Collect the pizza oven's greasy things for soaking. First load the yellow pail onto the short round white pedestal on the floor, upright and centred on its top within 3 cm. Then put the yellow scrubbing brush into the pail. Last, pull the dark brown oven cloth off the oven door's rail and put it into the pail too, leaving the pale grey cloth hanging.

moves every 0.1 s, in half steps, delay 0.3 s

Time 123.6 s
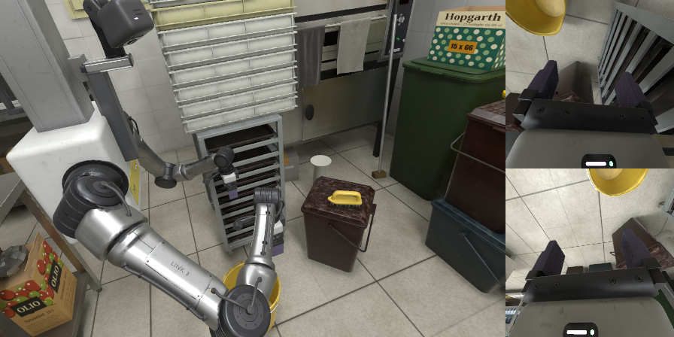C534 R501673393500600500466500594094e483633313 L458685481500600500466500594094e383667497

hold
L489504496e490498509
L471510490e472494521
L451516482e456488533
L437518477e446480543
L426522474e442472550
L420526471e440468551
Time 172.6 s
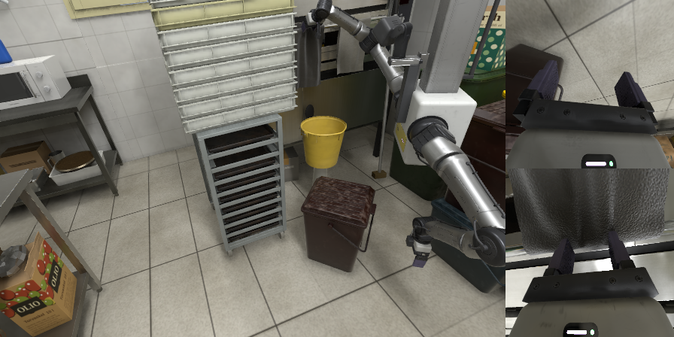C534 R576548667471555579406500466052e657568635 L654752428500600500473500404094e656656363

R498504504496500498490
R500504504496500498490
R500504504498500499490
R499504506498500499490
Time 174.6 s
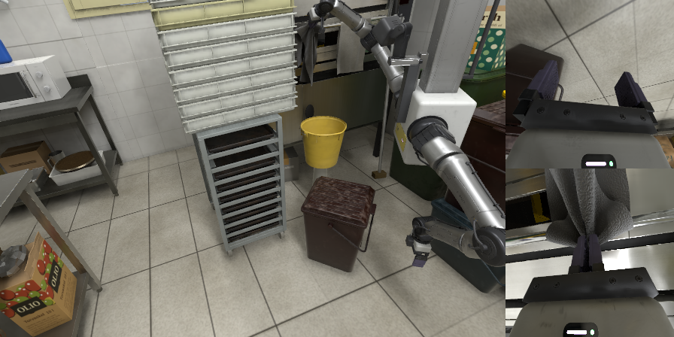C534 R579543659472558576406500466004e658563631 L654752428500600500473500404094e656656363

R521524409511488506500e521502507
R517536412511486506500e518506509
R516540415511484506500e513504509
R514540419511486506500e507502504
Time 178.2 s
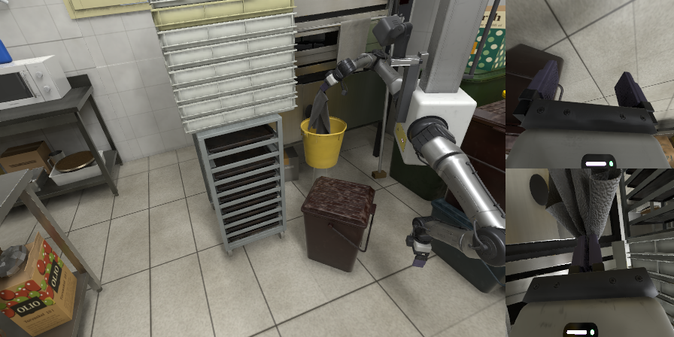C534 R591622622446568549432499427004e675599655 L654752428500600500473500404094e656656363

R499604502481500481500e489522503
R498598504483500482500e485524503
R499596502483500482500e481522501
R499596502483500482500e479522500
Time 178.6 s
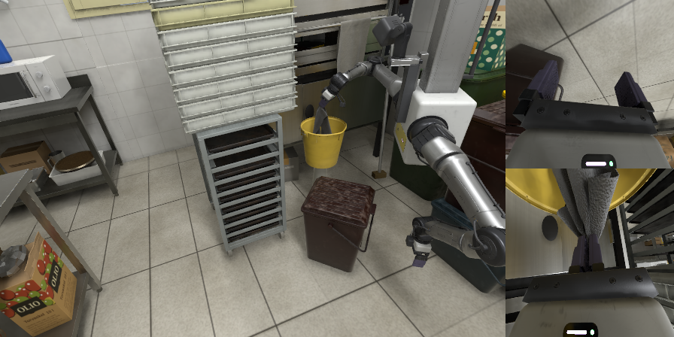C534 R591650623461585536432500426004e673607656 L654752428500600500473500404094e656656363

R498594504484500483500e476522498
R496594503483500484500e473524499
R497588501485500485500e471524498
R497578501487500486500e476528498
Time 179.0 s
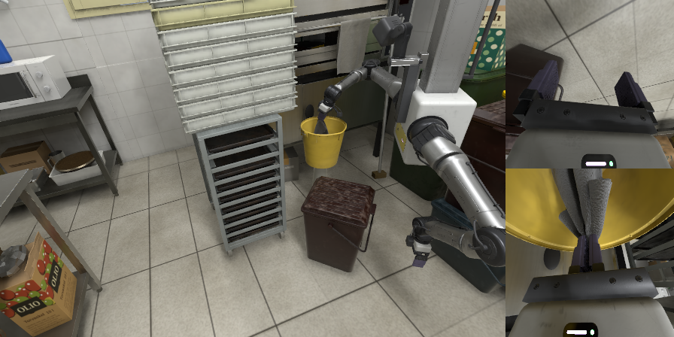C534 R591672623474593524432500427004e669612657 L654752428500600500473500404094e656656363

R499562502490498490500e485534499
R499542502492500494540
R499522502496500495540
R500506500498500499540
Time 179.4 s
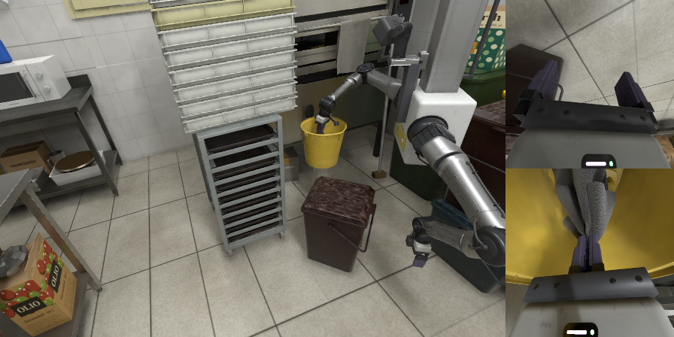C534 R590692623485598514432500427004e663618656 L654752428500600500473500404094e656656363

R500500500500500500540
R500500500500500500540
R500500500500500500533
hold
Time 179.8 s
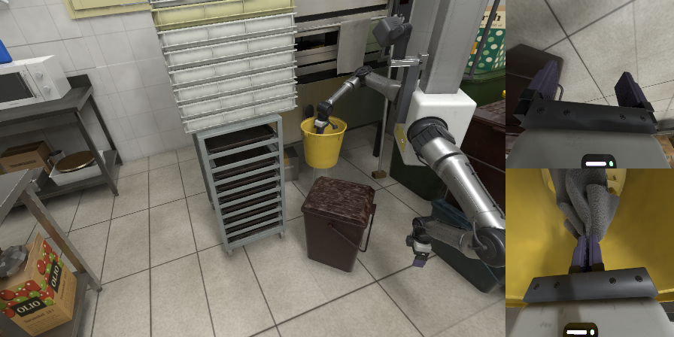C534 R590697624489599510432500427004e661621656 L654752428500600500473500404094e656656363

hold
hold
hold
hold
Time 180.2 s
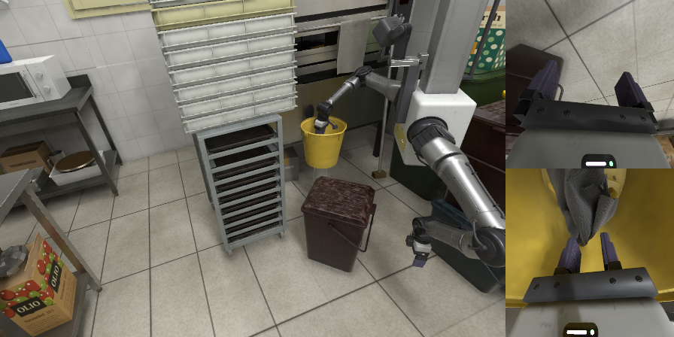C534 R590697624489599510432500427039e661621656 L654752428500600500473500404094e656656363

hold
hold
R501474498
R501446494
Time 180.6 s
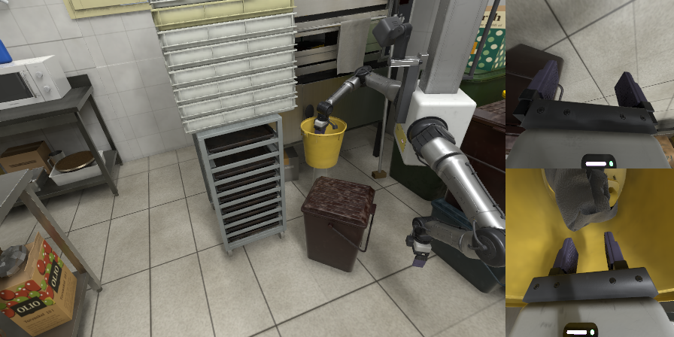C534 R590697624489599510432500427045e661621656 L654752428500600500473500404094e656656363

R503424490
R506412485
R509404475e512466499
R513404462e505460496
